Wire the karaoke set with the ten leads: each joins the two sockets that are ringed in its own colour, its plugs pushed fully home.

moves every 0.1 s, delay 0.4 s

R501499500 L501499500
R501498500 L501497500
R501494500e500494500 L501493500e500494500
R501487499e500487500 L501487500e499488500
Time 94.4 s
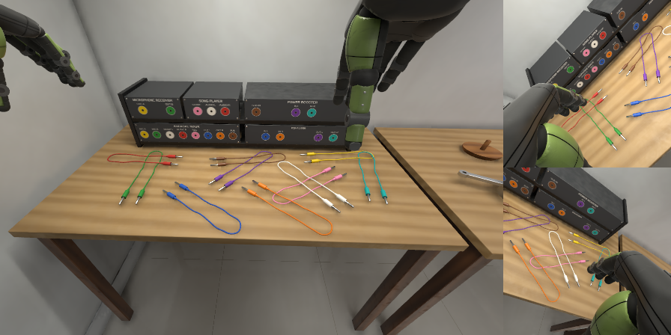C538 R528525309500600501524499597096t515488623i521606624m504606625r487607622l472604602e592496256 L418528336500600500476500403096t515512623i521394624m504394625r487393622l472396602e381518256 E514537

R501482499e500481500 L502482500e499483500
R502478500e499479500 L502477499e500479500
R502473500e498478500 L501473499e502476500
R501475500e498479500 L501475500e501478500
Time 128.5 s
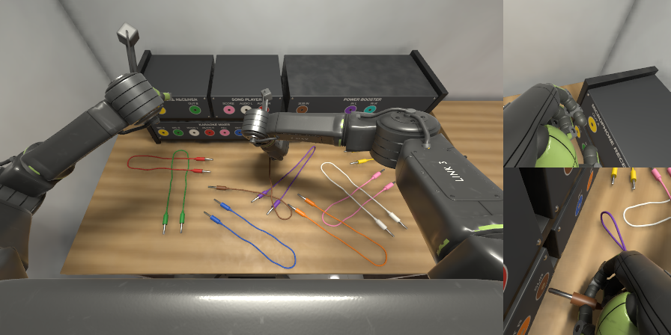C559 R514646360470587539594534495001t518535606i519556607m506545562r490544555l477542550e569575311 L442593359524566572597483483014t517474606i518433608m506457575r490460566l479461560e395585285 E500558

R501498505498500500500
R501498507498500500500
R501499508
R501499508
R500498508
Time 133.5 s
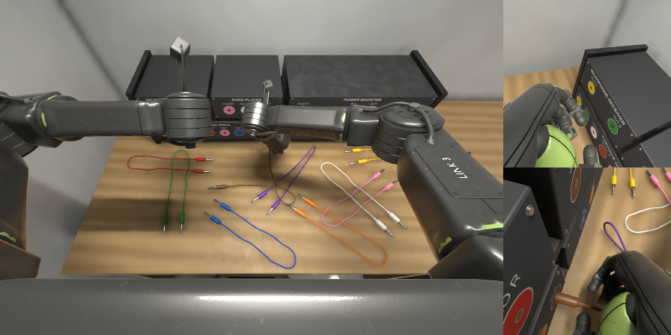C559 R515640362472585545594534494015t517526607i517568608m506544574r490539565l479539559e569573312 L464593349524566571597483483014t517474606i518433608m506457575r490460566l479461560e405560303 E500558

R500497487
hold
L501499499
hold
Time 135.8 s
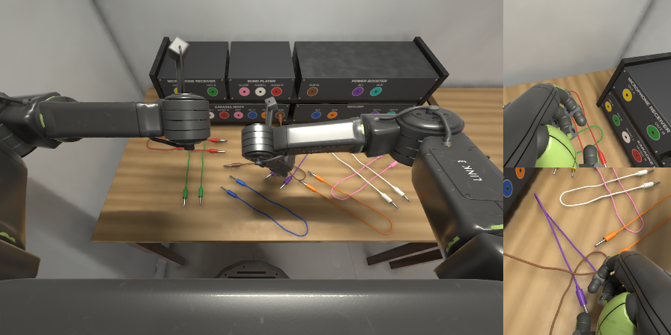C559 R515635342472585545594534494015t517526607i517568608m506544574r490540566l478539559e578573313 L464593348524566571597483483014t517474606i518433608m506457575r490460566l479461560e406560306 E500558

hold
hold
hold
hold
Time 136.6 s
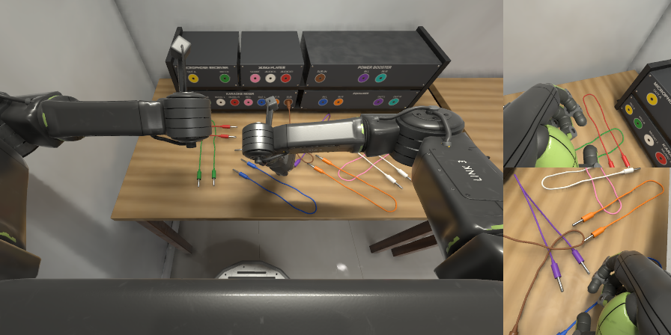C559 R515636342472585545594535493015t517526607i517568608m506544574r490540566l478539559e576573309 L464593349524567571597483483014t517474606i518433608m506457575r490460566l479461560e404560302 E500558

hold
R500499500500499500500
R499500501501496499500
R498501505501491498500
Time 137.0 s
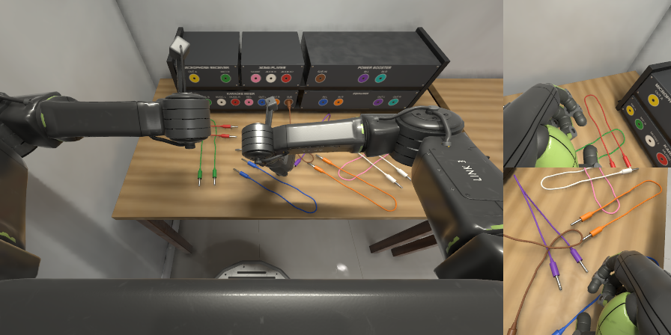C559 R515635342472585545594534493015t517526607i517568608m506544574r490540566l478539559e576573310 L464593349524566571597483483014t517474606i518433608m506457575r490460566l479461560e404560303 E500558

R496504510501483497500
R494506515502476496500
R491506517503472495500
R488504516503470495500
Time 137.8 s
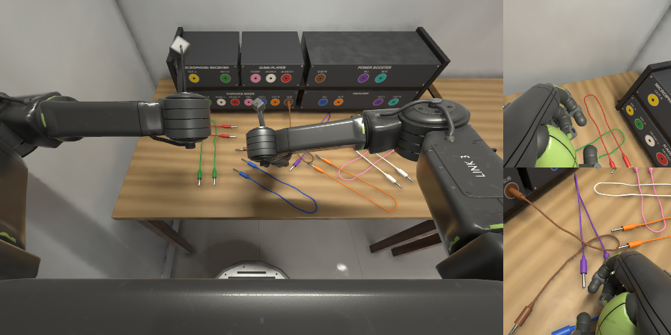C559 R511639349462586535590526534015t517526607i517568608m506544574r490540566l478539559e576570311 L464593349524566571597483483014t517474606i518433608m506457575r490460566l479461560e404560303 E500558

R496511516506470499500
R499514517506470499500
R500514518507469500500
R499515518506469501500
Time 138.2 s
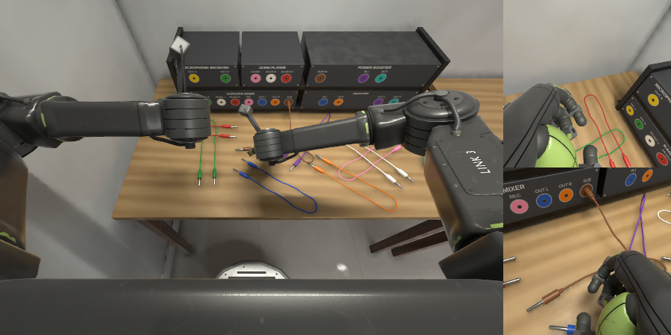C559 R504641355454586521566517573015t517526607i517568608m506544574r490540566l478539559e578566312 L464593349524566571597483483014t517474606i518433608m506457575r490460566l479461560e404560303 E500558

R499514517506471501500e503507497
R499513515506474501500e498512498
R500509511504481502500e498510498
R500505507502488501500e495507500
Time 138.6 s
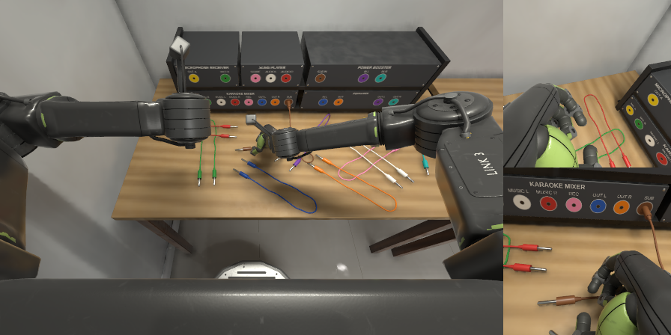C559 R502647362449586506525508596015t517526607i517568608m506544574r490540566l478539559e582566310 L464593348524566571597483483014t517474606i518433608m506457575r490460566l479461560e404560303 E500558

R500502503502494501500e497503500
R499500500
R500499499500500500500
hold
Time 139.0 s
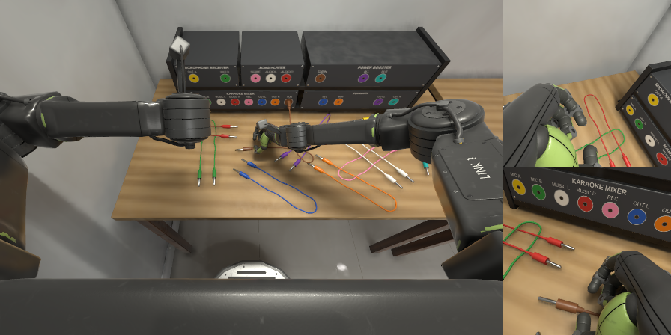C559 R502652368448585494491501600015t517526607i517568608m506544574r490540566l478539559e582569309 L464593348524566571597483483014t517474606i518433608m506457575r490460566l479461560e404560303 E500558

hold
R496502498
R492506497e495513498
R488510496500501500500e493520496
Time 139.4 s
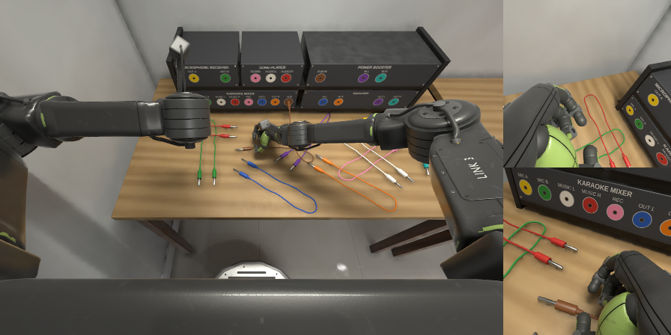C559 R501652369447585493487500599015t517526607i517568608m506544574r490540566l478539559e581570309 L464593348524566571597483483014t517474606i518433608m506457575r490460566l479461560e404560303 E500558

R488513496
R491514496
R495513497
R499509498e496512496
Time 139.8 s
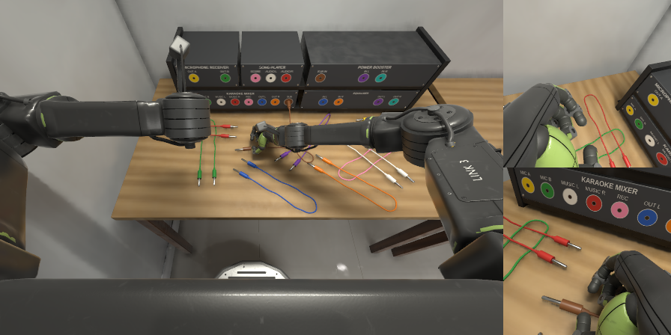C559 R499655368447585493488500599015t517526607i517568608m506544574r490540566l478539559e580572309 L464593348524566571597483483014t517474606i518433608m506457575r490460566l479461560e404560303 E500558

R500505500e498509496
hold
Rm500500501
Rm500499501
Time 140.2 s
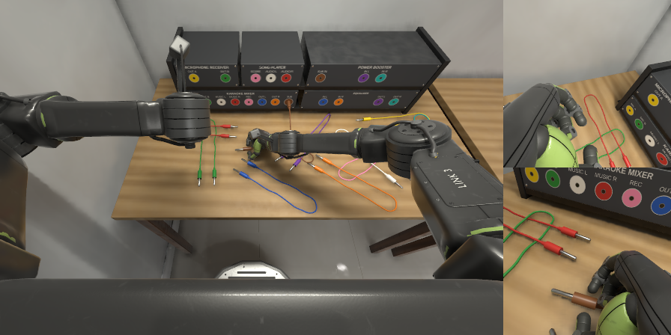C559 R495661367447585494488500599015t517526607i517568608m506544574r490540566l478539559e577579308 L464593348524566571597483483014t517474606i518433608m506457575r490460566l479461560e404560303 E500558

hold
R501503498
Rt500505500i500496500
hold
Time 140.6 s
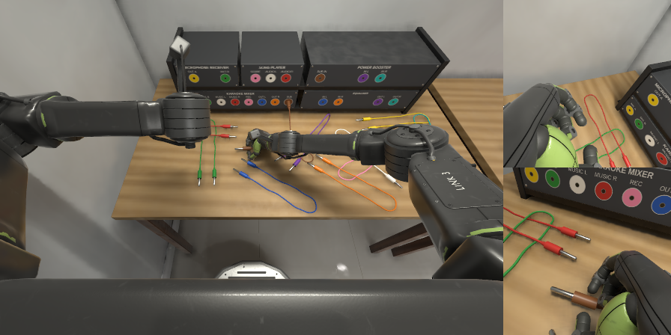C559 R495661368447585494489500599014t518526606i518567607m506544574r490540566l478539559e576581307 L464593349524566571597483483014t517474606i518433608m506457575r490460566l479461560e404560303 E500558

Ri500495500
Ri500496500
Rt499502500i500496500
Ri500496500
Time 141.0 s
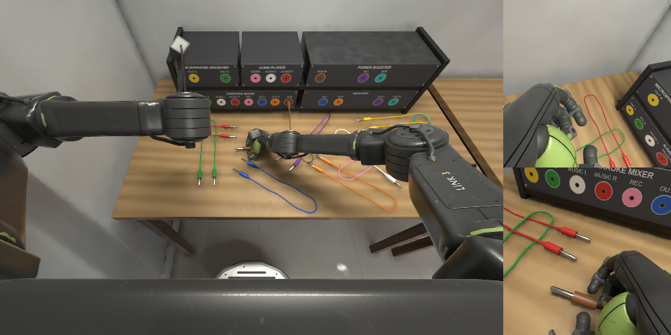C559 R495661368447585494489500599012t518528606i518566607m506543574r490540566l478539559e577581307 L464593349524566571597483483014t517474606i518433608m506457575r490460566l479461560e404560303 E500558

Rt499503500i500496501
Rt499503501i500496501
Rt500504500i500501500
Rt500499500i500499500m500501500
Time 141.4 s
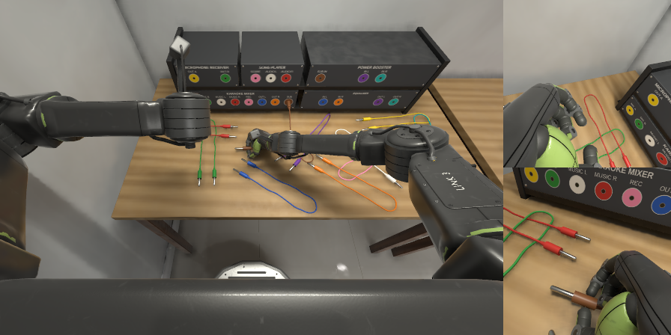C559 R495661368447585494489500599006t518531606i518561607m507543574r490540566l478539559e577581307 L464593349524566571597483483014t517474606i518433608m506457575r490460566l479461560e404560303 E500558

Rt500502499i501497499m500501499r500500499l501500499
Rt500502499i501496499m500500497r500500497l501500497
Rm500500497
Rt499504499i500496499m500500497r500500497
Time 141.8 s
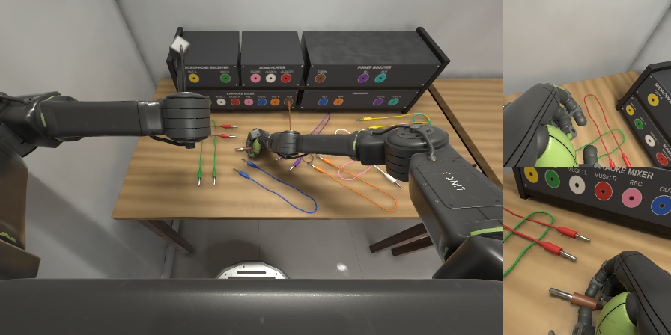C559 R495661368447585494489500599003t518533606i518559608m507543574r490540566l478539559e577581307 L464593349524566571597483483014t517474606i518433608m506457575r490460566l479461560e404560303 E500558

Rm500500497r500500497l500500498
hold
Rm500500497r500500497l500501498
Rt500506498i501494498m500500497r500501498l500501498
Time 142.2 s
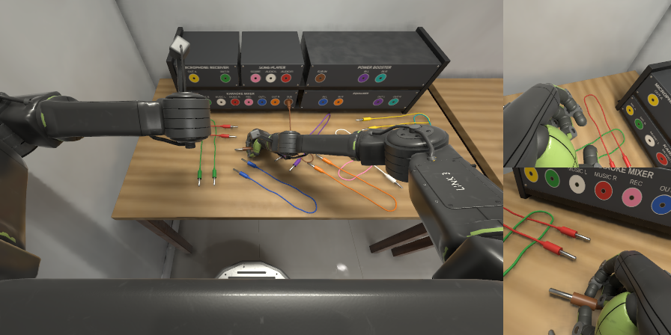C559 R495661368447585494489500599002t518533606i519558607m507543571r490540563l479539557e577581307 L464593349524566571597483483014t517474606i518433608m506457575r490460566l479461560e404560303 E500558

R501501498t501515492i503486492m500501498
R501498498t503525483i505477483m500501498l500501499
R502492499500501500500t505530477i507474477m500501498r500501498l500501499
R503485500500503500500t504527481i506476481m500500497l500501498
R508477500498510500500t503524485i505479485m500500497r500501497
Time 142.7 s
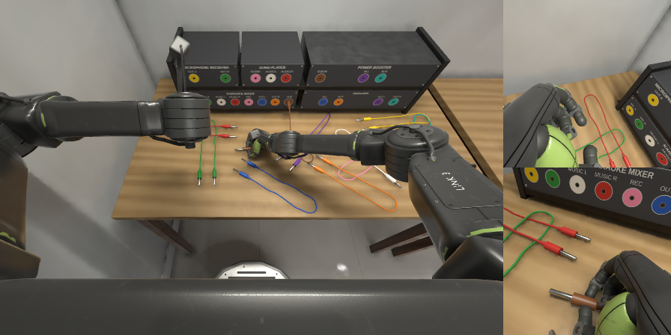C559 R495661368447585494489500599002t518534606i518557607m507544567r490540560l479540554e577581307 L464593349524566571597483483014t517474606i518433608m506457575r490460566l479461560e404560303 E500558

R514470501497517500500t502519489i504482489l500501498
R521465502495523501500t501516491i503485491m500501497r500501498l500501498
R527463502494527501500t502519488i504482488m500501499
R533466503494529501500t503522485i505479485r499501499
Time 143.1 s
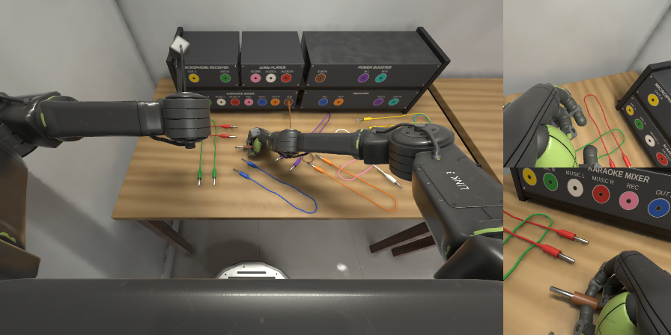C559 R496658367447585495491500600000t518536605i519556606m507545565r490541558l478541553e579580307 L464593348524566571597483483014t517474606i518433608m506457575r490460566l479461560e404560303 E500558

R537472504494530501500t504525482i505477482 L500499499
R541477506494530502500t505527480i506475480m500500501l500500501
R543481506494530503500t505529477i507473477
R545484506495531504500e511490497
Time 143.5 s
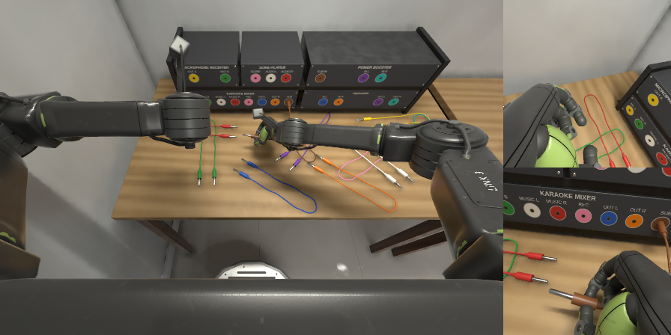C559 R505644369447584507524507597000t517535606i519557607m507545561r490542556l478542550e588576305 L464593348524566571597483483014t517474606i518433608m506457575r490460566l479461560e404560303 E500558

R545484506495531504500e510491497
R545483506496530504500
R544483506496530504500
R543480507497530505500t505527479i507473478
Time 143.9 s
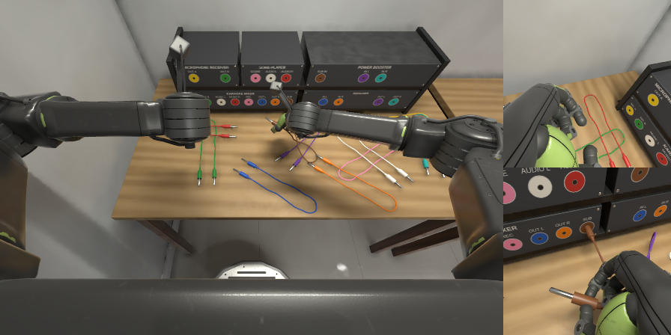C559 R522633373450584523563517576000t518536605i519557607m507545562r490543555l478542551e594573303 L464593348524566571597483483014t517474606i518433608m506457575r490460566l479461560e404560303 E500558

R539479508498528505500
R532483510498523504500t504524482i506475481m500500499r500501500l501500500
R523488512499518503500t503521486i505478485m500500498r500501499l500500499
R513494512500511502500t502517489i504482488m500501498r500501498
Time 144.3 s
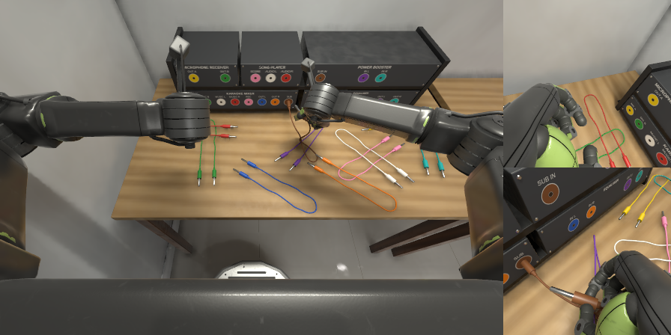C559 R543627377459583538589526538000t518537605i519557607m507545563r490543555l478542551e599569301 L464593348524566571597483483014t517474606i518433608m506457575r490460566l479461560e404560303 E500558

R505498510t501514492i503485491m500500499r500501499
R501499505m500500501
hold
hold
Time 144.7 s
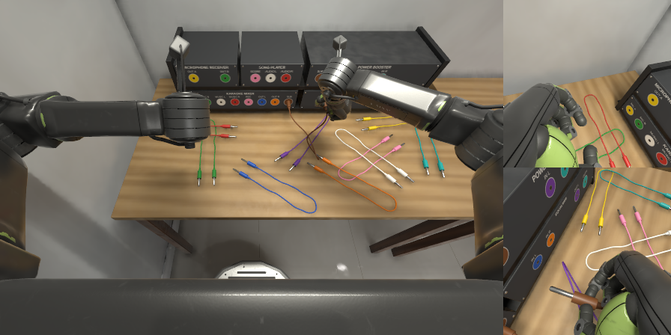C559 R557620382469582549594534503000t518536605i519557607m507545562r490543555l478542551e599566301 L464593348524566571597483483014t517474606i518433608m506457575r490460566l479461560e404560303 E500558

R499499499t503515492r500499501l501499501
R499499498 B501500500
R500499495 B503500500
R500499493 B506500500
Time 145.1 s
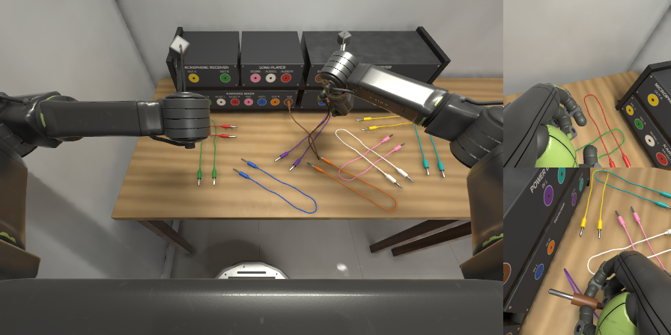C559 R559620385470581550594534500001t517535606i519556608m507546562r490544555l477542550e598566302 L464593348524566571597483483014t517474606i518433608m506457575r490460566l479461560e404560303 E500558

R500499491 B508500500
R500500490 B510500500
R500500487 B512500500
R500499485 B514500500
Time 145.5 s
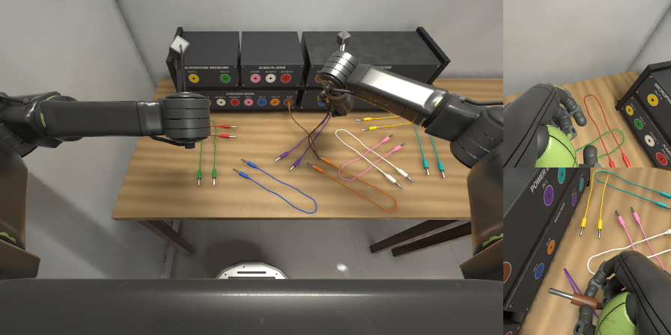C559 R559619384470581550594534500001t518535606i519556607m507546562r490543556l478542551e599566302 L464593349524566571597483483014t517474606i518433608m506457575r490460566l479461560e404560303 E500558

R500498484 B514501500
R500499484 B515501500
R500499483 B515500501
R500499484 B515500501
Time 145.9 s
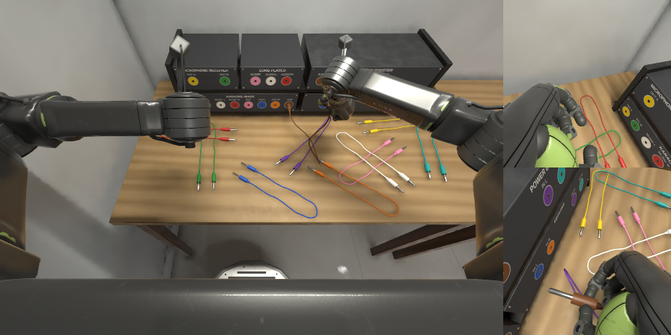C559 R559620380470581550594534500001t518535606i519556607m507546562r490543556l478542551e601567300 L464593349524566571597483483014t517474606i518433608m506457575r490460566l479461560e404560303 E500558

R500499485 B514500500
R501498485 B513500500
R500498487 B512500500
R499499489 B510500500
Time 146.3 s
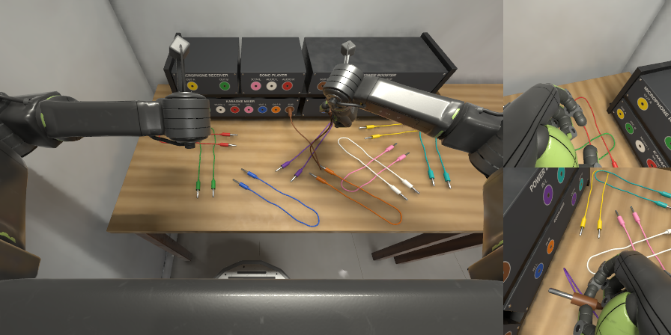C559 R559620373470581550594534500001t518535606i519556607m507546562r490543556l478542551e605567297 L464593348524566571597483483014t517474606i518433608m506457575r490460566l479461560e404560303 E500558

R500499491499500500500 B508500500
R500499492 B506500500
B504500500
hold
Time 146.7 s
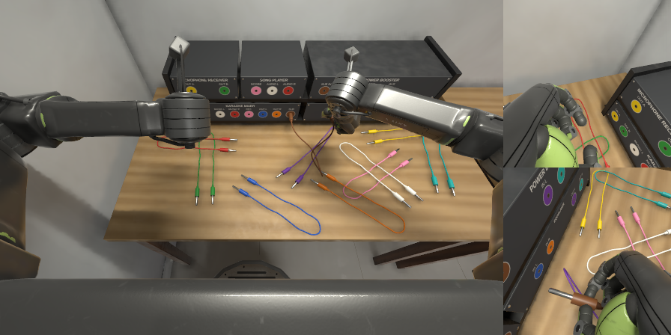C559 R559620368470581550594534500001t518535606i519556607m507546562r490543556l478542551e608567295 L464593348524566571597483483014t517474606i518433608m506457575r490460566l479461560e404560303 E500558

hold
hold
R499499503499500500500
R499499510497501500500
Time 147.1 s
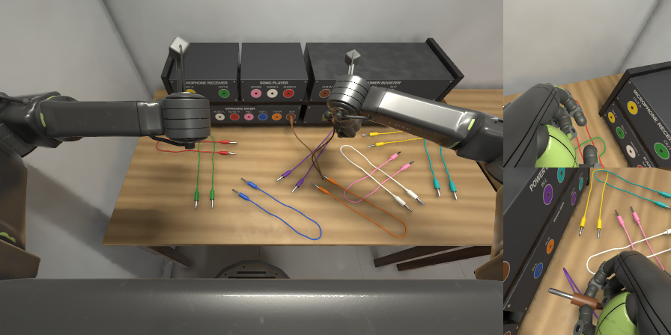C559 R559620364470582550594534500001t518535606i519556607m507546562r490543556l478542551e609567293 L464593348524566571597483483014t517474606i518433608m506457575r490460566l479461560e404560303 E500558

R499498518494501500500
R500498524491501500500
R499498525491501500500
R499498523493501500500
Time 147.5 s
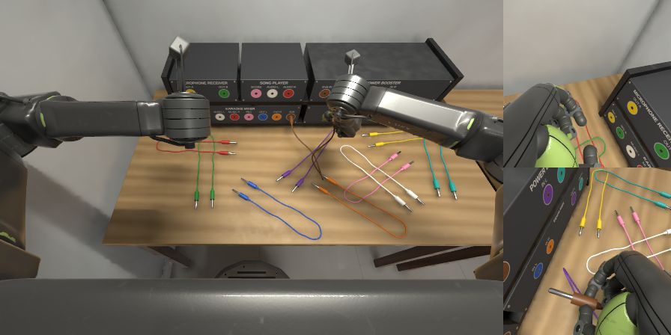C559 R559620365470582549594534500001t518535606i519556607m507546562r490543556l478542551e608567294 L464593349524566571597483483014t517474606i518433608m506457575r490460566l479461560e404560303 E500558

R499497517496501500500
R499498509498501500500m500499501
R500498503
hold
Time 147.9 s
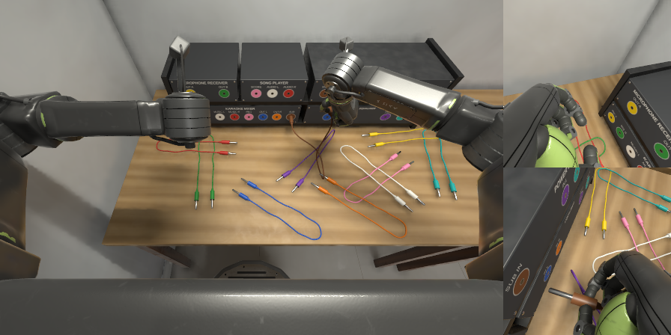C559 R559620374471587540594534494001t518535606i519556607m507546562r490543556l478542551e601565301 L464593349524566571597483483014t517474606i518433608m506457575r490460566l479461560e404560303 E500558

hold
hold
R500499501
R500499503
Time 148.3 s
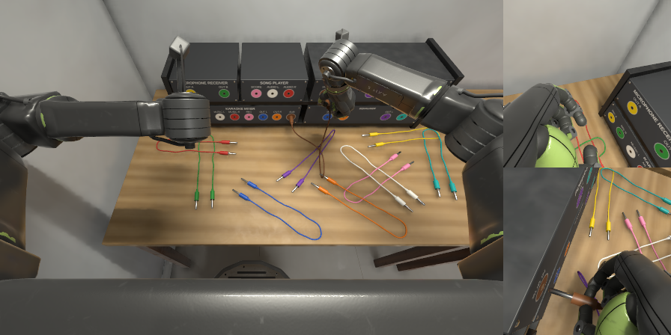C559 R559620380471589536594534491001t518535606i519556607m507545563r490543556l478542551e596565304 L464593348524566571597483483014t517474606i518433608m506457575r490460566l479461560e404560303 E500558

R500499505
R500499507
R500498508
R500498508
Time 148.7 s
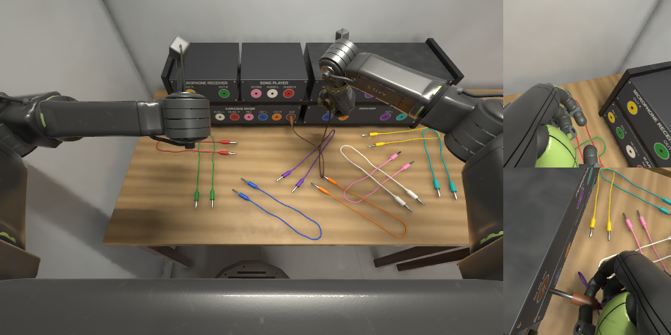C559 R559620380471589536594534491001t518535606i519556607m507545563r490543556l478542551e595565304 L464593348524566571597483483014t517474606i518433608m506457575r490460566l479461560e404560303 E500558

R500498508
R499498508
R499498507t504518490i504483488
R499498505t504521488i504480486
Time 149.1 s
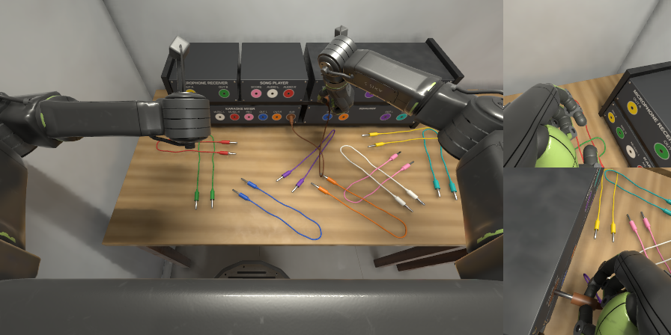C559 R559620384471589536594534491001t518535606i519556607m507545563r490543556l478542551e593564305 L464593348524566571597483483014t517474606i518433608m506457575r490460566l479461560e404560303 E500558

Rt505524485i505478483
Rt505526482i506476480
Rt506528480i507474478
Rt506529478i507473476
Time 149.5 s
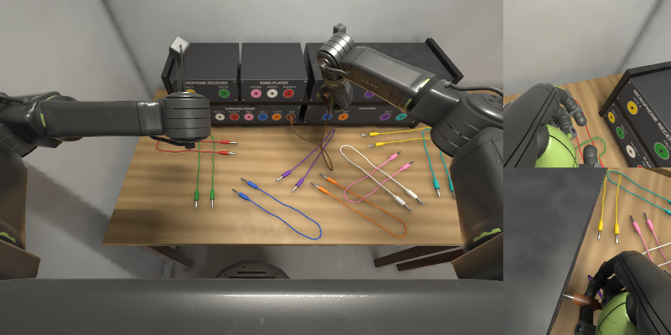C559 R559620387471589536594534491000t517535606i519556607m507545563r490543556l478542551e590564307 L464593349524566571597483483014t517474606i518433608m506457575r490460566l479461560e404560303 E500558

hold
R500498503502500500500
R500498505504500500500
R500498507506501500500
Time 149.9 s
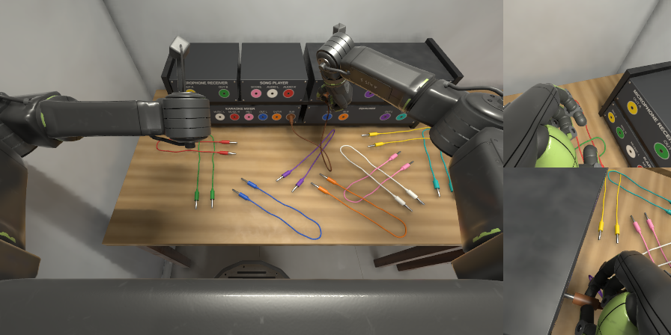C559 R559620387472589536594534491000t517536605i519557607m507545563r490543556l478542551e590564307 L464593349524566571597483483014t517474606i518433608m506457575r490460566l479461560e404560303 E500558

R499497509507502500500
R499497509506502500500
R500497508505502500500
R500497505
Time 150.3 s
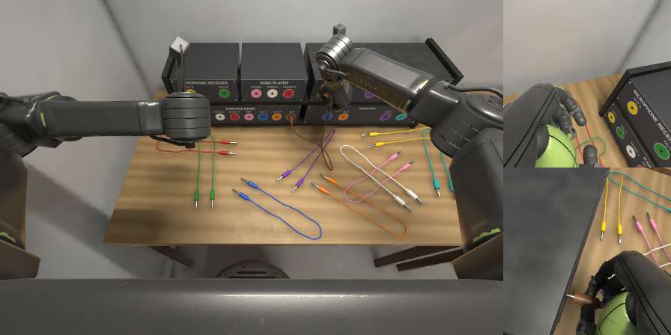C559 R559620388472587539594534492000t516537605i519557607m507545563r490543556l478542551e590565307 L464593349524566571597483483014t517474606i518433608m506457575r490460566l479461560e404560303 E500558

hold
Rt508527479
hold
hold
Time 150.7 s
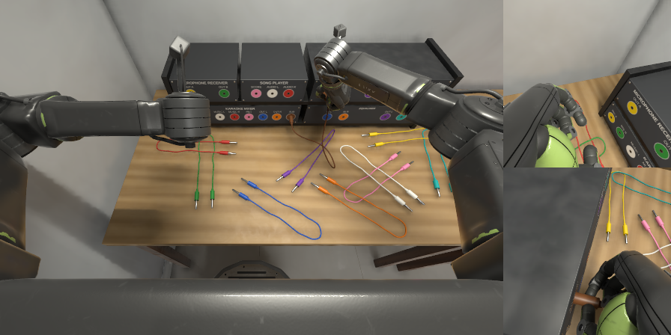C559 R559620391473584546594534492000t516537605i518558607m507545563r490543556l478542551e590565307 L464593349524566571597483483014t517474606i518433608m506457575r490460566l479461560e404560303 E500558

R500496505
R500496507
R500496510
R500496512t506528478i507472478
R501496512
hold
R501497509
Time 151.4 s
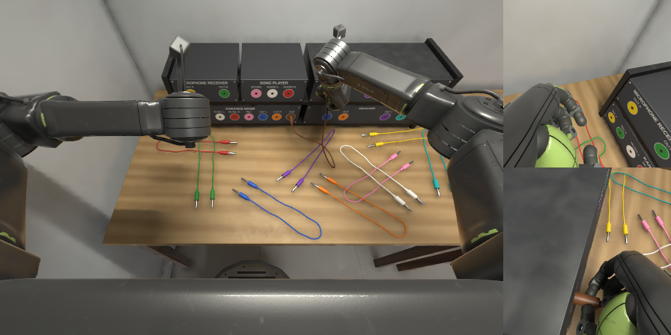C558 R559620391473585546594534491000t516537605i519558607m507545563r490543556l478542551e590566308 L464593349524566571597483483014t517474606i518433608m506457575r490460566l479461560e404560304 E500558

Rt510526481i507471477
hold
hold
R501498504t509523484i506473480m500500501r500500501l500500501
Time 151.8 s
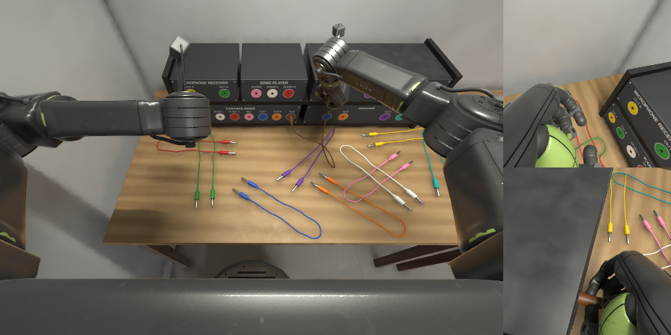C558 R558620393473584546594534491000t512539603i518559607m507545563r490543556l478542551e588565309 L464593349524566571597483483014t517474606i518433608m506457575r490460566l479461560e404560304 E500558

R500499500t507511494i503485491m500499505r500499504l501499503
R500499499500500500500t505495502i500502499m500501507r500498509l501498507
Rt504489503i498509501m500499510r500499506l501498504
R499498500t505487503i498511501r500499503
Rt502489502i498509501m499499507r500500503l500500502
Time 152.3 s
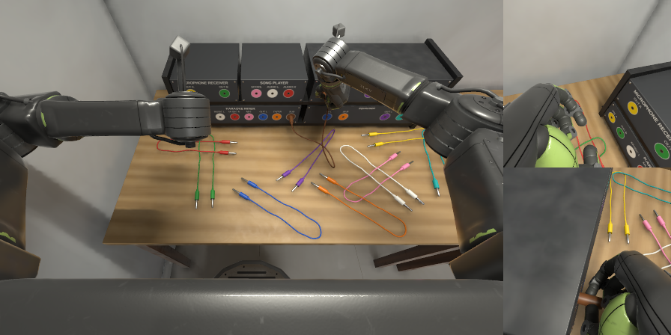C558 R558620392474584547594534491000t512539603i519559607m507545563r490543556l478541551e589565309 L464593349524566571597483483014t517474606i518433608m506457575r490460566l479461560e404560304 E500558

R499500497t501496500i500503500m499500505r500500502l500500503
R500499496t499501500i500499500m499501505r500500502
R502494493m500501504r500499501
R503487488501499500500m500501503r500499501
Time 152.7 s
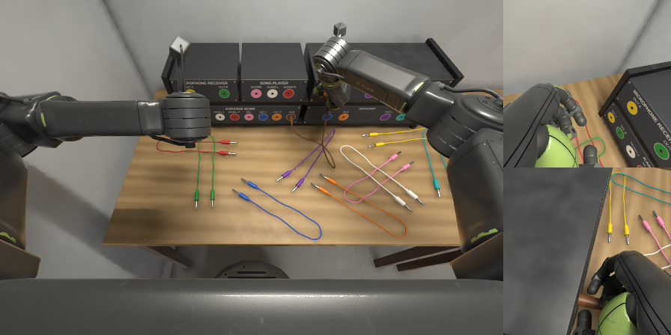C559 R559619392474584547594534491013t517527606i517567608m507543571r490541563l478539556e589565308 L464593349524566571597483483014t517474606i518433608m506457575r490460566l479461560e404560303 E500558

R504479478504498498500m501500500
R504473469507496496500m500500498
R503469460512494494500
R501467454516493493500
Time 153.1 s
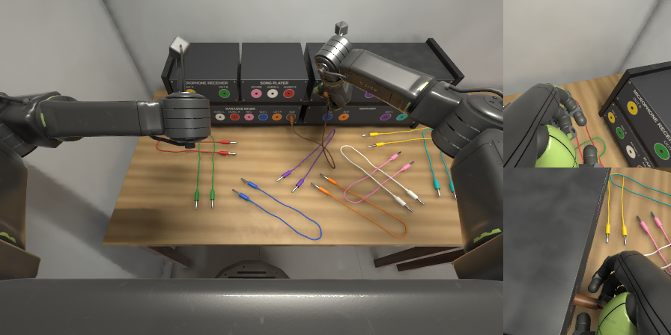C559 R559618390474584547594534491015t517526606i517568608m506543576r490541565l478539559e591565307 L464593348524566571597483483014t517474606i518433608m506457575r490460566l479461560e404560303 E500558

R500468453516493493500
R499470456516493494500
R499477467512494495500
R499485478508496497500
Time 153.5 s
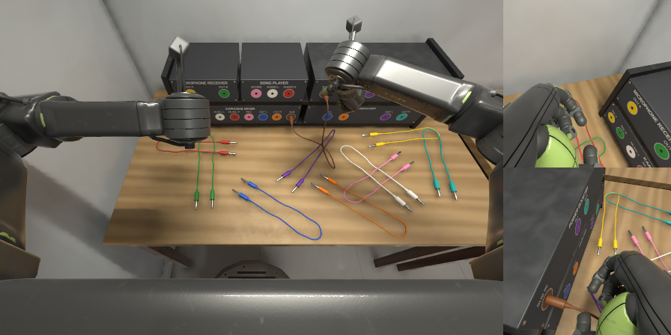C559 R561605376476578557596528503014t517527606i517568608m506544575r490540566l478539559e603561299 L464593348524566571597483483014t517474606i518433608m506457575r490460566l479461560e404560303 E500558

R499492490
hold
R499499499
hold
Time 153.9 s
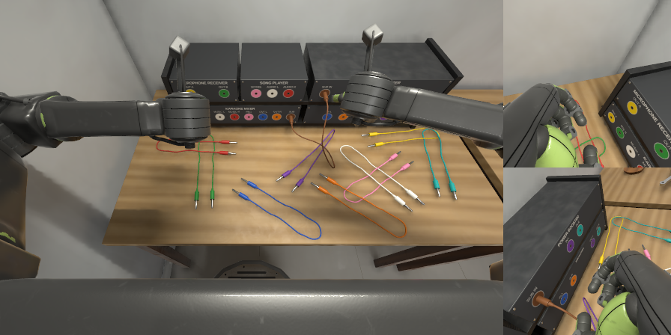C559 R561594360476567570597518516014t517527606i517568608m506544574r490540566l478539559e615558290 L464593349524566571597483483014t517474606i518433608m506457575r490460566l479461560e404560303 E500558

hold
R500499499 B500496498
B500489494
B500480489
B500472484
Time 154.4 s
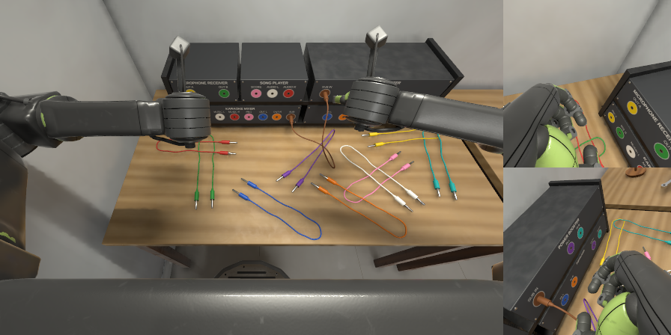C559 R561593358475566571597517517014t517527606i517568608m506544574r490540566l478539559e616558289 L464593349524566571597483483014t517474606i518433608m506457575r490460566l479461560e404560303 E500558

B500464480
B500458476
B499453473
B499448470
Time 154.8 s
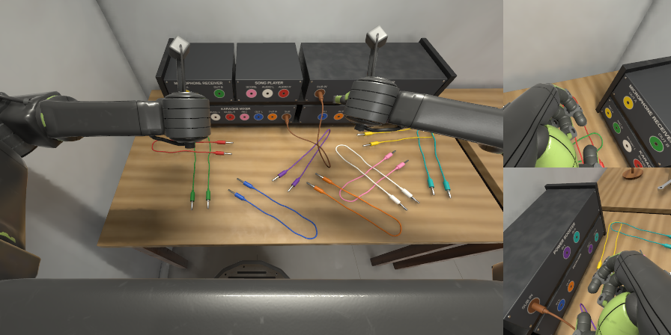C559 R561592358476566571597517517014t517527606i517568608m506544574r490540566l478539559e619558288 L464593349524566571597482483014t517474606i518433608m506457575r490460566l479461560e407560304 E500558

B499443468
B498440466
B498439465
B499438465
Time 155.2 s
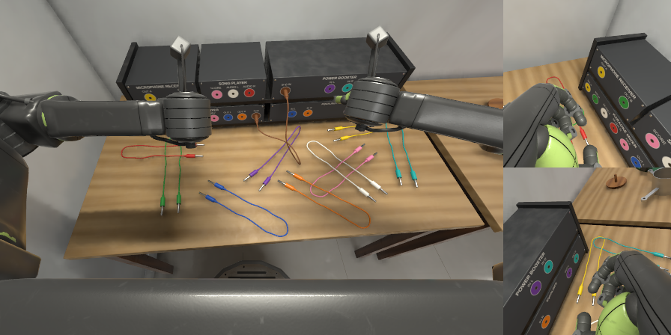C559 R561593358476566571597517517014t517527606i517568608m506544574r490540566l478539559e616558288 L464593348524566571597483483014t517474606i518433608m506457575r490460566l479461560e404560303 E500558

B499438465
B498439465
B498442467
B499446469
